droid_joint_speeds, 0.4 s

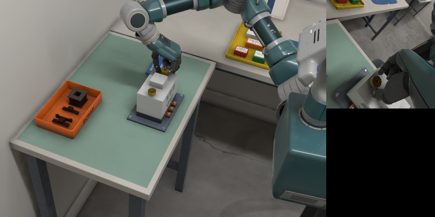R joints 125 45 -126 88 128 -115 -156, 452 -272 126, 1 0 -100, -98 -20 -1, 18, tips 15 24 125, 15 70 125, 6 44 74, -10 40 66, -21 39 59. Torso joints 528. Base. Camera 295 740 977, 11 -70 -71, -97 -22 7

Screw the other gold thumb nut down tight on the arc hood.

[0.01, 0.00, 0.00, 0.02, -0.01, 0.00, -0.02, 0.84, 0.001, 0.005, 0.000, 0.001, -0.003, 0.000, 0.000, 0.000, 0.000, 0.000, 0.000, 0.000, 0.000, 0.000, 0.000, 0.000, 0.000, 0.000, 0.000]
